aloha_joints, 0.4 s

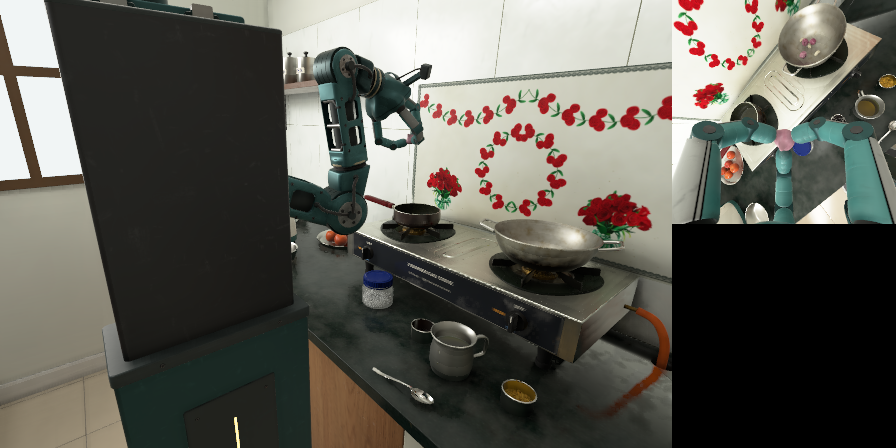R joints 101 62 128 14 -112 168, 2 -499 444, -14 -62 -77, -21 78 -59, 20, tips 0 -18 136, 16 9 136, -16 9 135. Torso joints 615. Base. Camera -537 100 503, 77 -56 -30, -59 -81 0
[1.768, 1.075, 2.237, 0.241, -1.954, 2.932, 0.14, 0.000, -0.018, 0.136, 0.016, 0.009, 0.136, -0.016, 0.009, 0.135, 0.615, 0.000, 0.000, 0.000]

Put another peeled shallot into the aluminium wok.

[1.762, 1.075, 2.239, 0.233, -1.956, 2.929, 0.03, 0.000, -0.012, 0.132, 0.012, 0.003, 0.133, -0.013, 0.004, 0.133, 0.615, -0.057, 0.000, 0.000]
